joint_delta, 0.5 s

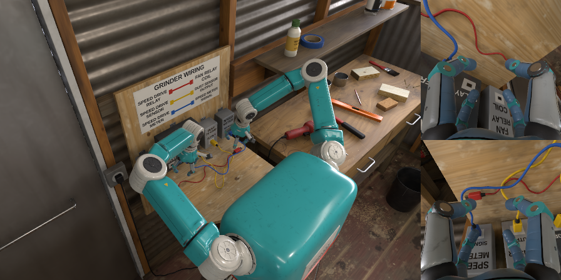R joints 124 65 -121 120 99 -57 39, 441 -243 1002, 23 -5 -97, 84 52 17, 58, tips 0 -36 123, 36 0 123, 0 36 123, -35 0 123. L joints 109 28 -92 85 -79 80 -113, 482 36 999, 16 12 -98, -97 18 -14, 58, tips 0 35 123, 35 0 123, 0 -36 123, -36 0 123. Torso joints 429. Base. Camera -213 553 1964, 52 -51 -68, -70 -72 -1

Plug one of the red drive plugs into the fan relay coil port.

R527391538514529486700499t500500500i500500500m500500500r500500500 L482546461510520518732501t500499500i500500500m500500500r499500500 B500500500
